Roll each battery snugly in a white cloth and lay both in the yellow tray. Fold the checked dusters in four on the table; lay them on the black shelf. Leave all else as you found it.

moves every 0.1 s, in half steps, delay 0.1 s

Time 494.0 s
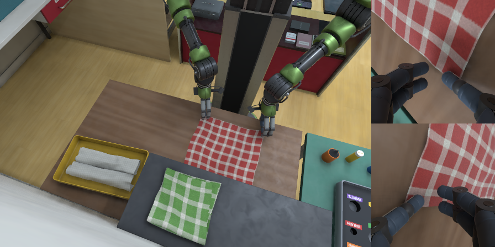C562 R519718381504581442506442419019t500479647i512515646m488514647e487618466 L582718358501582442499558582018t500521647i512485646m488485647e641619420

R502492498526514502500t500502498i500503500 L488492502526512500500t500499499i500497500m500497500
R504496498530518499500t500500499i500504500m500504500 L482496504530514499500t500501500i500495500m500495500
R504498498534520499500i500504500m500503500 L476498506532516499500
R504498498536522499500t500497500i500504500m500504500 L474498508534518497500t500503500i500496500m500495500
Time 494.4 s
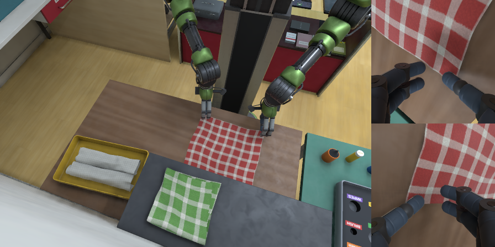C562 R519717381499589454499454411022t500480646i512518646m488519647e490620463 L580717359498589455505545589022t500521646i512481646m488481647e636620422

R504498500536522497500t500496500i500504500m500504500 L478498508536518495500t500503500i500497500
R504500500536522497500i500503500 L484498506536518495500t500504500i500496500m500497500
R506500502536522495500t500496500i500504500m500504500 L492500504534520495500t500504500i500496500m500497500
R506502502534524493500t500497500i500504500m500504500 L500502504534520493500i500496500m500497500
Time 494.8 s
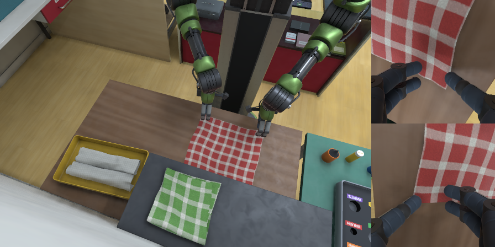C562 R520717382496596473487473405030t500476646i512523646m488523647e495623456 L577717361496596473515527595030t500524646i512477647m488477647e629623418

R508504504534526493500t500496500i500504500m500504500 L504504504534522491500t500504500i500496500m500496500
R508508504534526491500i500503500m500503500 L506506504534522491500m500496500
R508510504532524491500t500496500i500504500m500504500 L506510504532520491500t500504500i500496500m500496500
R506512504528520492500 L506514504528516492500t500503500m500496500
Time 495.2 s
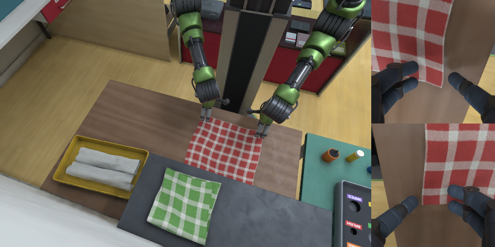C562 R521718383498600493473492404038t500472646i512527647m488527647e499625447 L577718362498600492528508596039t500528646i512473647m488473647e622625413

R502516502522512494500t500497500i500503500m500503500 L504518502522512492500
R502520502516506494500 L502520502516506494500
R500522502510502496500 L502520502512502496500i500499500
R500520502508500498500 L500518502
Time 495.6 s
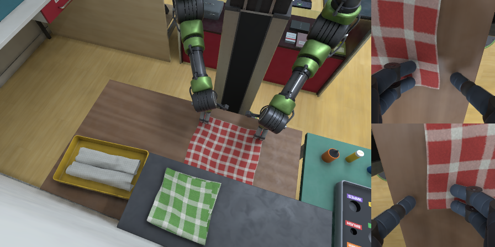C562 R521721383502600505466505406044t500469646i512530647m488530647e502627440 L578721362502600505534495594044t500531646i512470647m488470647e616627406

L500512502504500498500
R500506502502500500500
hold
hold
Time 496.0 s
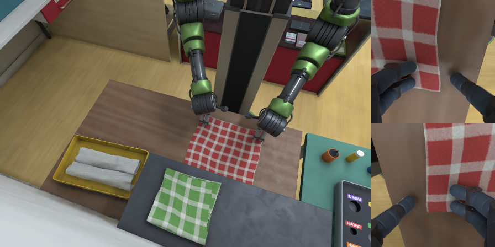C562 R521722383502600507466507406044t500469646i512529646m488529646e503627437 L578722362503600507534493594043t500531646i512471646m488470646e614627403

R502506508i500502501m500502501 L502506508
R504506514 L504506512
R506506522502500498500m500502501 L508506522i500498501m500499501
R511508530 L513506530
R513508538 L515506538
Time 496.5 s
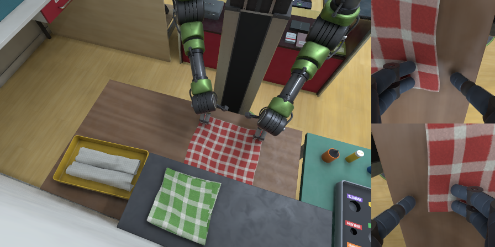C562 R522722384502600507466507406046t500469646i512531646m488531646e502627438 L578722363502600506534493594044t500531646i512469646m488469646e615627404

R515508544 L519508544
R515508548500500498500 L521508546m500501501
R515510546498500500500m500499501 L521508548500500500500
R513510544494500502500 L519510548496500502500i500501501m500502501
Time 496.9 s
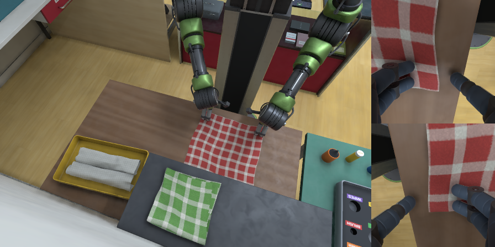C562 R524722389502600506466506406046t500469646i512532647m488532646e501626443 L580722368502600506534494594045t500531646i512468647m488468646e619626409

R513512542490500504500i500499501m500498501 L517512546490500504500i500502500
R511514542482500506500 L517514542480500506500
R511518542472500508500i500498501m500497501 L517518540472500510500i500503500
R509520540466500513500m500496501 L515518538466500513500m500504501
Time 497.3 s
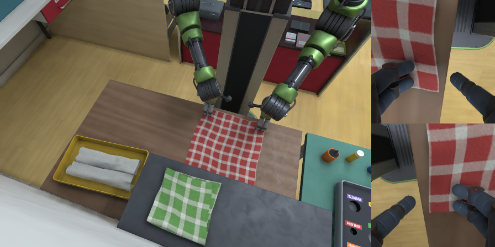C562 R526723395500600499466499406047t500469646i512532647m488533647e497625450 L582723374500600499534501594046t500531646i512468647m488468647e625624415

R509520538464500513500i500497500 L515520536464500515500t500501499
R507520532464500513500i500496500 L513520532464500515500t500501500m500506500
R504520528466500511500i500495499m500493499 L512518528466500513500t500501500m500508500
R504518524466500511500i500494499m500492499 L510518524466500513500m500509499
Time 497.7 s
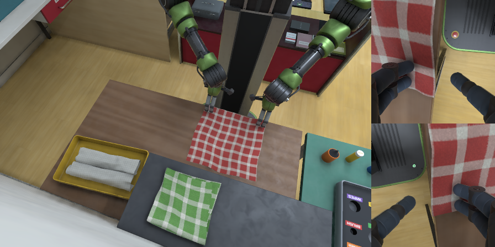C562 R528724399491597478467476409049t500468646i512534647m488535648e486621456 L584725379492597478533523591048t500532645i512467647m488465648e639619420

R504518522468500511500t500499500 L510518522466500513500
R504518520468498511500i500494499m500492499 L508516520468500513500i500505499m500509498
R502516518470498511500m500491499 L508516518470500513500
R502514516470500509500i500493499 L506514516472500512500m500509498
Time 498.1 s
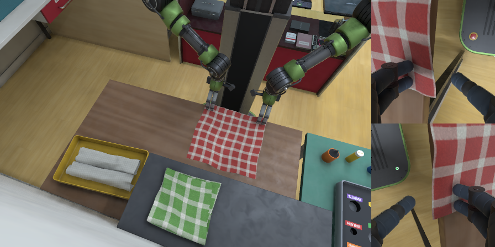C562 R528726402484590459469456415049t500468646i512533647m488534647e473620450 L585727382486590459531544584048t500532646i512467647m488467647e653616409

R502514514472500506500m500491498 L506514514474500512500i500505499
R502512512476500506500m500491498 L504512512478500510500
R502510510482500504500m500491498 L502510510484500508500
Ri500494499 L502506508490500506500
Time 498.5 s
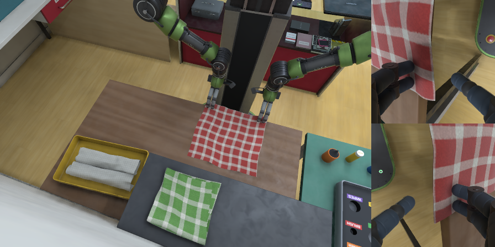C562 R529728404480581445472441424047t500468646i512532647m488532647e469620438 L586728383481581445528559576047t500532646i512468646m488468646e654615385

Li500505500m500508499
L500504506
hold
hold
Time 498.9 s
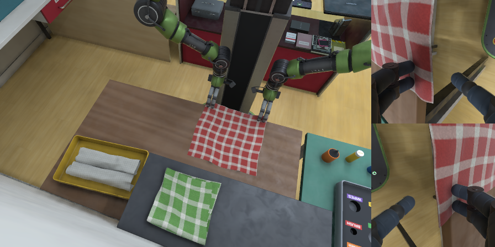C562 R529728404479578441473437427047t500468646i512531646m488532646e469620434 L586728384479578441527563573046t500532646i512468647m488469646e650616377

R500504502m500492499
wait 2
R498500502i500495500 L500498502t500501500m500507499
R498498500500500500500t500498499i500496499m500494499 L500496502t500502500i500504499m500506500
R496494498i500497499 L500492500i500503499
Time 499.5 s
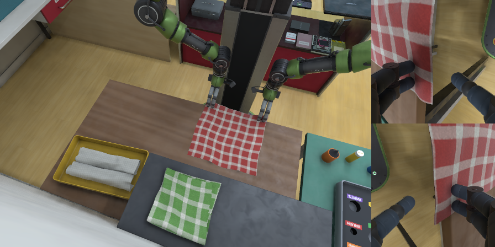C562 R529728404479578441473437427046t500468646i512530646m488531646e469620434 L586728384478577441527563573046t500532646i512469647m488469646e650616377

R496494496t500498500i500499500m500496500 L500492496502500500500t500502500i500501499m500503500
R494494490i500501500m500498500 L498494490i500498500m500501500
R494498482t500499500i500504501m500501500 L494496482i500495501m500498500
R492500476i500505500m500504500 L492500478t500501500m500495500
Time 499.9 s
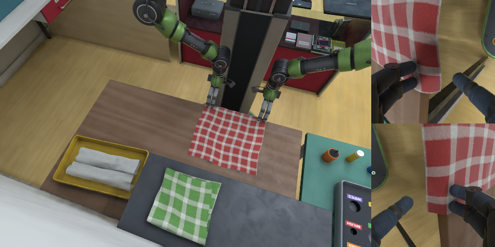C562 R528727403478578441473437427046t500465646i512529646m488527646e468620435 L586727383479578441527563573046t500534646i512470646m488472646e652615379

R492502474m500506501 L492502474m500494500
R490502474500498500500 L492502472
R492502474t500501500i500500501m500502500 L492502474t500499500i500501500m500499500
R494500480i500499500 L494500480i500501500
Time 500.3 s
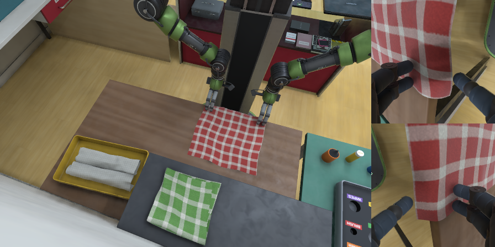C562 R527728399479578441473437427051t500465645i512534646m488532647e469620440 L584727379479578441527562574051t500535646i512467647m488467646e655615390

Rt500504500i500496500m500498500 L496500488t500496500i500503500m500503500
R498496494t500505499m500496499 L498498494t500495499i500504499m500504499
R500496498t500503500i500497500m500497500 L500496498t500497500i500504500m500503500
R500494500t500503500i500498500 L500492500t500496499i500504499m500503499
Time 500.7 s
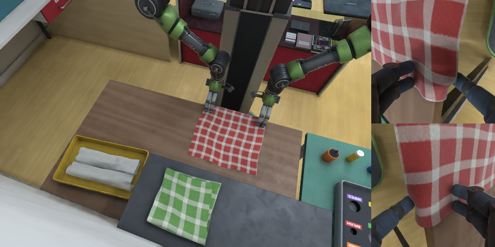C562 R526727397479578441474437427045t500469645i512531646m488530646e470620443 L584727377478578441527562573044t500531645i512470646m488470646e655615397

R500492502t500509498i500493499m500493499 L502492500t500491498i500507499m500507499
R500492502t500501500i500499500m500499500 L500490502t500499500i500501500m500501500
R500490504t500505499i500495499m500495499 L500490502t500495499i500504499m500504500
R500490504t500500502i500498501m500499501 L500490504t500490498i500509499m500508499
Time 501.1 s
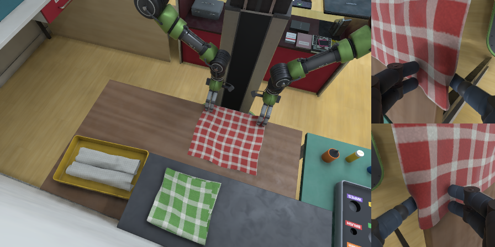C562 R526726397479578441474437427036t500474644i512527646m488526646e470620443 L584726377479578441527562573035t500526644i512474646m488474646e656615397

R502490504t500502500i500498500m500499500 L502490504t500487497i500511498m500510498
R502490506t500508498i500493499m500493499 L502490506t500487496i500511497m500511497
R502490506t500504500i500496500m500496500 L502490506t500493498i500506499m500505499
R502492506i500496501m500497501 L500490504t500498501i500500501m500500501
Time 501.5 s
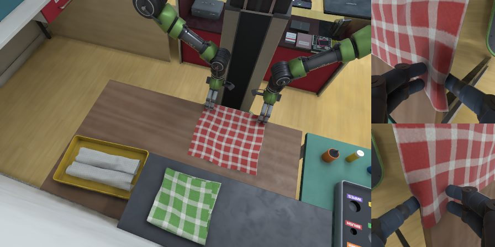C562 R526724398479578441474437427027t500478644i512523646m488522646e469619443 L584724377479578441527562574015t500516642i512485644m488484644e657614395

R502492504t500501502i500497501m500498501 L500492504t500502502i500497502
R502492504t500503501i500496501m500496501 L500492504t500501502i500498502
R502492506t500504500i500495500m500495500 L502494506i500500501m500500501
R502494506t500505500i500494500m500495500 L502494506t500498500m500501501
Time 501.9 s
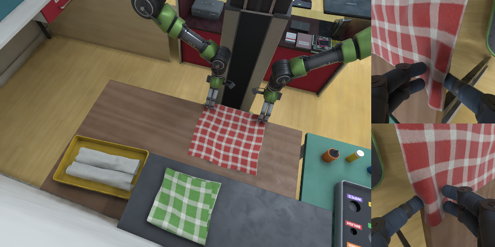C562 R527723398479578441474437427022t500481646i512519647m488519647e468619442 L584723378479578441527562573017t500517644i512483646m488483645e658614393

R502494506t500505500i500494500m500495500 L502494506t500497499i500503499m500503500
Rt500505500i500494500m500495500 L502494504t500500501i500501501m500500501
R500496504t500505500i500494500m500495500 L502496504t500499502i500503501m500503501
R500498504t500505500i500494500m500495500 L502498504
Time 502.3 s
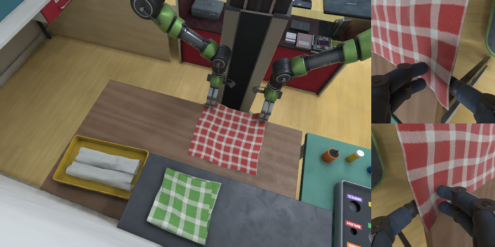C562 R527722399479578441474437427010t500486645i512512647m488513647e467619441 L585722379478578441527562573014t500515644i512485646m488484646e658613390

R500498504t500505500i500494500m500495500 L502498504t500497501i500504501m500504501
Rt500505500i500494500m500495500 Lt500495500i500505500m500505500
Rt500505500i500494500m500494500 Lt500495500i500505500m500505500
R500500502t500505500i500494499m500494500 Lt500495500i500506500m500506500
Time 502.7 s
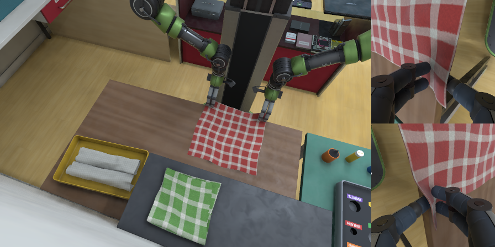C562 R527722400479578441474437427000t500492646i512506647m488508647e466619441 L585722379478578441527562573006t500512646i512489647m488488647e658613389

Rt500506500i500494499m500493500 Lt500495500i500506500m500505500
Rt500504498i500495498m500496498 L500500502t500495500i500506500m500506500
Rt500513494i500488495m500489495 Lt500494500i500506500m500506500
Rt500521489i500481491m500482491 Lt500493499i500507499m500507499
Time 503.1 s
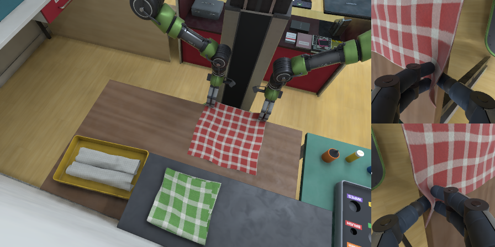C562 R527722400479578441474437427000t500492647i512505648m488507648e466619440 L585722379479578441527562573000t500509647i512494648m488493648e658613388

Rt500525486i500478489m500479490 Lt500493497i500507497m500506498
Lt500484492i500514493m500513494
Lt500476486i500520489m500519490
Lt500474485i500521489m500520489
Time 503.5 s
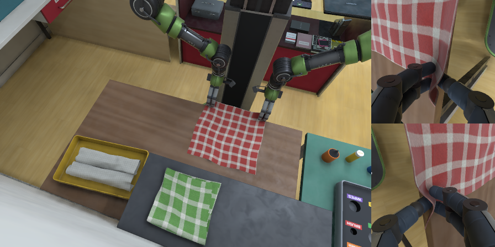C562 R527722400479578441474437427000t500493646i512504648m488505648e466619440 L585722379478578441527562573000t500508647i512495648m488494648e658613388

Lt500475486m500520490
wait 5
L500500500
hold
hold
R500494498 L498494498502500500500
R498486494502502500500 L498488494
R496476490504502498500 L496478488504500498500
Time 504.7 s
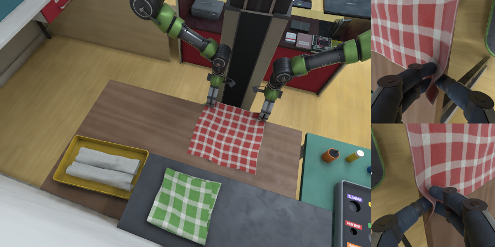C562 R527722400479578441474437427000t500493646i512504648m488505648e466619441 L585721379478578442527562574000t500507647i512496648m488494648e658613389

R492468484506502498500 L494470482506500496500
R490460478508500498500 L492460476508500496500
R488456474510500498500 L488456472510500496500
R487454470510500496500 L487454468510500496500
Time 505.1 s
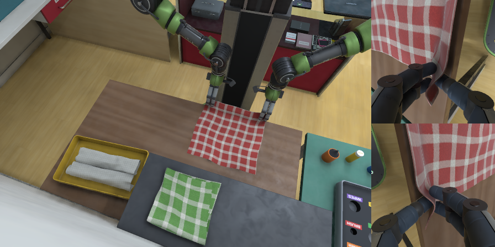C562 R526716397480580444472441424000t500493646i512504648m488505648e466617447 L584717376480581445528559576000t500507646i512496648m488494648e660612401

R485454466512500496500 L485454464510500496500
R485456464512500496500 L485456462510500496500
R485456462512500496500 L485456460512500496500
R485458460512500496500 L485458458512500496500
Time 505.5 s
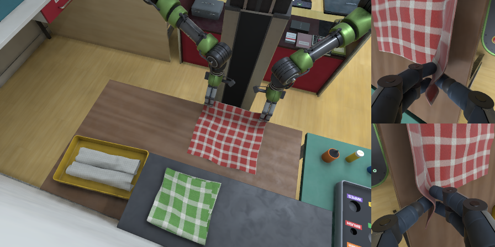C562 R524709392482585450471447420000t500493646i512504648m488505648e471616458 L581709371482585450529553579000t500507646i512496648m488494648e655612418

R483460458512500496500m500481490 L485460456512500496500
R483462456512500496500 L483462456512500494500
R481464454512502496500 L483464454514500494500
R481468454512502496500 L481468452514498494500
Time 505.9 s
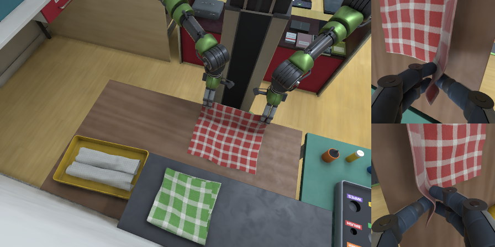C562 R521703385484588456470453417000t500493646i512504648m488505648e481617464 L579703364484588456531547583000t500507646i512496648m488494648e646615425

R481470450512500496500 L481472450514498494500
R479474450514500496500 L481474448512500494500
R479478448514500496500 L481478446512500496500
R479484448514500496500 L479484446514500496500
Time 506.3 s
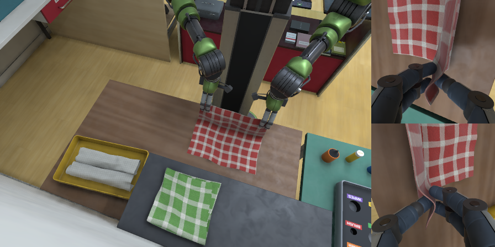C562 R518698377487592463468460414000t500493646i512504648m488505648e491620463 L576698356487592463532539586000t500507646i512496648m488494648e635619424

R479492448514500496500 L479492446514500496500
R479502448514500496500 L479502448514500494500
R479512448514500496500 L481512448514500494500
R479522450514500496500 L481522448514500494500
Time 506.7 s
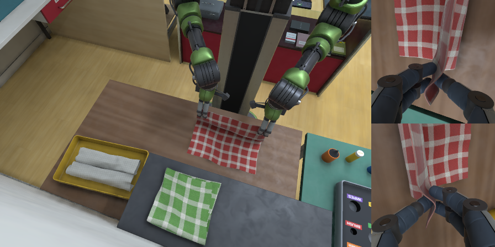C562 R515697369490595470467468411000t500493646i512504648m488505648e499624455 L572697348489595470533532589000t500507646i512496648m488494648e625624417

R481528452514500496500 L481528450514500494500
R481530454514500496500 L481532454514500494500
R483532456514500496500 L483534456514500494500
R483536458516500496500 L483536458516500494500
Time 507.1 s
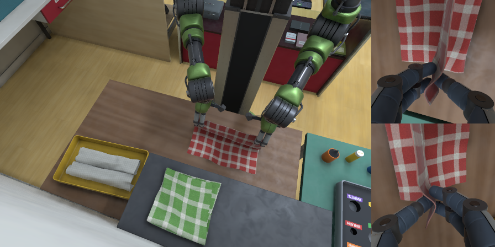C562 R512702361492597478467476409000t500493646i512504648m488505648e502626443 L569702340492597478534523591000t500507646i512496648m488494648e617626407

R483538460516500496500 L485538460516500494500
R483538462516500496500 L485538460516500494500
R483540462516500494500 L485540462516498494500
R485540464516502494500 L485540462516500496500
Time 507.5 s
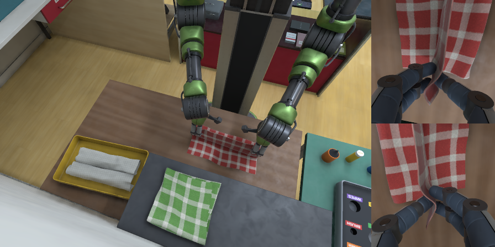C562 R509708354495599487466486407000t500493646i512504648m488505648e504627430 L567709333496599487534513593000t500507646i512496648m488494648e609627395

R485538464516502494500 L485538462516500496500
R485534466514500496500 L485534464514500496500
R487530468512500496500 L487530468512500496500
R490524476510500498500 L492524476510500496500
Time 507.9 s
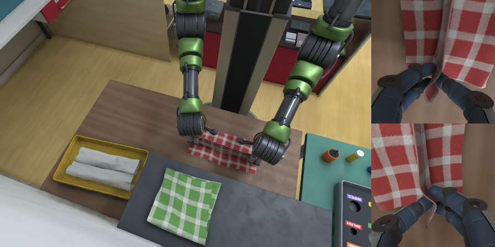C562 R507715349498600495465495406000t500493646i512504648m488505648e504626417 L564715327498600496534504594000t500506646i512496648m488494648e601626383

R494518482508500498500 L494518484
R496510490 L496510490504500498500
hold
hold
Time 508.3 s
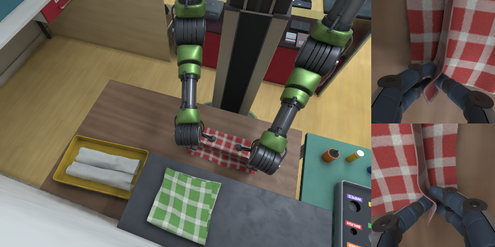C562 R506718345500600500465500406000t500493646i512504648m488505648e503625408 L563718324500600500534500594000t500506646i512496648m488494648e596624375

hold
R500498502
hold
R500500502 L502500502
R500502502 L502502502
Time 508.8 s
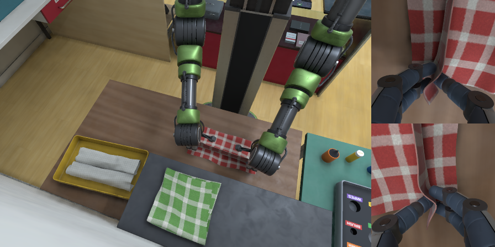C562 R506718345500600500465500406000t500493646i512504648m488505648e503625407 L563718324500600500534500594000t500506646i512496648m488494648e596623374

R500506500t500522488i500482490m500483491 L502504502498500500500t500479488i500518491m500518491
R500508500498498500500t500512494i500492495m500492495 L500506500t500489494i500508495m500509495
R498510498t500499498i500504498m500502498 L500508498496500502500t500501498i500497498m500498498
R498510496496500502500t500493499i500510499m500508499 L498508496494500502500t500508499i500491499m500492499
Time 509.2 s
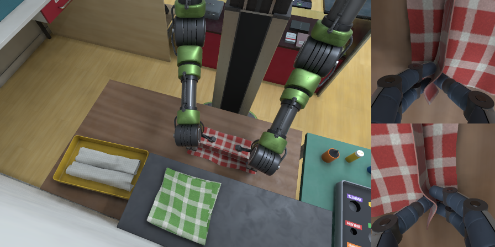C562 R506719345500600499466499406000t500493646i512504648m488506647e503625406 L563719324500600500534500594000t500507646i512495647m488494648e596623374

R498510492494500502500t500494500i500507499m500506500 L498508494494500502500t500507500i500493500m500495499
R498508490492500502500t500490500i500511500m500510500 L498508490492500502500t500510501i500490500m500491500
R494506482492500502500i500507500 L494504480
R489502468494500502500m500504500 L489502466494500502500t500504500
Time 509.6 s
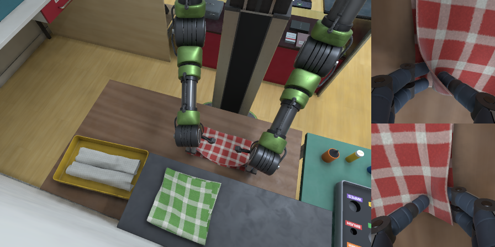C562 R505721344499600496466496406012t500485645i512514646m488514646e503624406 L562721322499600496534504594012t500515646i512486647m488486647e596623374

R487496462494500502500t500496500i500504500m500504500 L487496462494500502500t500504500i500496500m500496500
R489490466 L489490466
R494482476t500496500i500504500m500505500 L492482478t500505500i500496500m500495500
R496474488 L496474488t500503500
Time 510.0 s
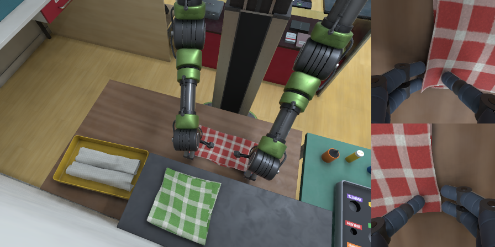C562 R503720338498600494466493406022t500480645i512519646m488518646e502623402 L560720316498600494534507594021t500520646i512482646m488482647e594622370

R500472498t500495500i500505500m500505500 L498472498t500505500i500495500m500495500
R502476506 L500476506
R506482510502500500500t500495500i500506500m500505500 L500482512502500500500t500505500i500494500m500495500
R510486514i500504500m500504500 L500486516
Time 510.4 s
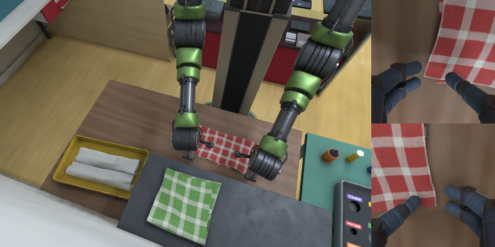C562 R503716337498600493466493406031t500475645i512523646m488523646e502624403 L560716316498600493534507594031t500525646i512477646m488477647e594622371

R512488516t500495500i500506500m500506500 L502490520t500505500i500494500m500494500
R514490520502500498500i500504500 L502490524502500498500i500496500m500496500
R516492522502500498500t500494500i500505500m500506500 L502492526504500498500t500505500i500495500m500494500
R516494524504500498500m500504500 L503492528m500496500
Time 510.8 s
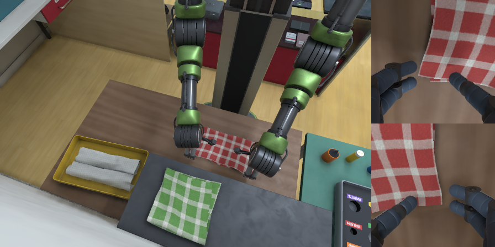C562 R505715339498600495466494406042t500470645i512529647m488529646e503624405 L560715319498600495534506594042t500530646i512471647m488471647e596623373

R516494524t500495500i500505500m500505500 L503494528t500505500i500495500m500495500
R514496522t500496500 L502496526502500500500
R514498520502500500500t500495500i500506500m500505500 L502498526t500506500i500494500m500495500
R514500520m500504500 L502500524504500500500m500496500
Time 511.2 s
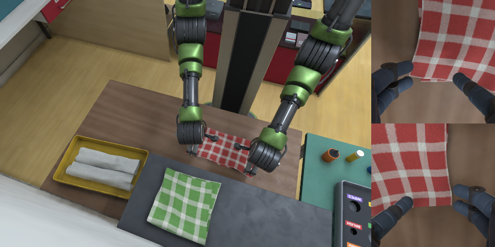C562 R507714343499600496466496406052t500465645i512534647m488534646e503625408 L561714323499600496534504594051t500535646i512466647m488466647e597624376

R512500518504500498500t500495500i500506500m500506500 L502500522t500506500i500494500m500494500
R512500518 L502502522
R510502518t500494500i500505500m500506500 L502502522502500498500t500505500i500495500m500494500
R510504518502500500500i500504500 L502502522i500496500
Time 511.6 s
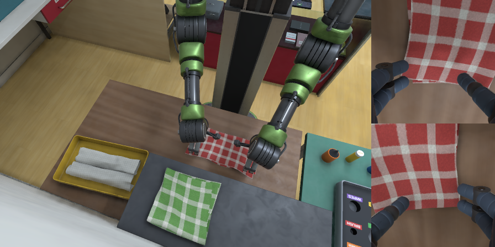C562 R509714346499600498466498406063t500460645i512539647m488539646e504625410 L561714326499600498534502594063t500541646i512461647m488461647e598625378

R510504518502500500500t500494500i500506500m500505500 L502504522502500498500t500505500i500495500m500494500
R510506518i500504500m500504500 L502506522i500496500m500496500
R510506518502500500500t500495500i500506500m500505500 L502506522502500500500t500506500i500494500m500495500
R510508518i500504500m500504500 L504508522502500500500
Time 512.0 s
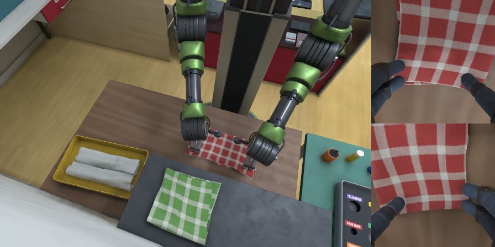C562 R511715348500600499466499406074t500454645i512545647m488544647e504626412 L561715330500600499534501594073t500546646i512456647m488455647e599625380

R510508518502500498500t500496500i500505500m500505500 L504508522t500505500i500495500m500495500
R510508516t500497500 L504510520502500500500
R508508514t500497500i500503500m500503500 L502508518t500503500i500497500m500496500
R506506510502500500500m500502500 L500506514502500500500
